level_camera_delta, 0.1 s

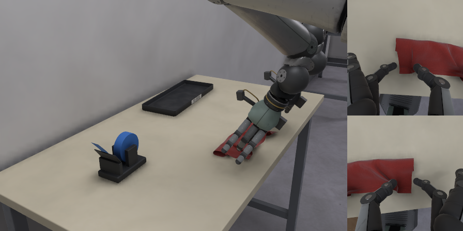R 297 460 1049, -38 87 30, 60 -1 80, 36, tips 0 -27 145, 23 102 129, 0 26 146, -23 102 130. L 192 462 889, -40 88 26, 53 0 84, 36, tips 0 28 145, 23 -101 131, 0 -26 146, -23 -102 129. Base. Camera 510, -1 39 92, 100 2 0

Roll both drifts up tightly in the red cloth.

R501488512490521490501t500499500i500500499m500501500r500501500 L488488494494479488501t500500500i500498498m500499500r500499499 B500500500
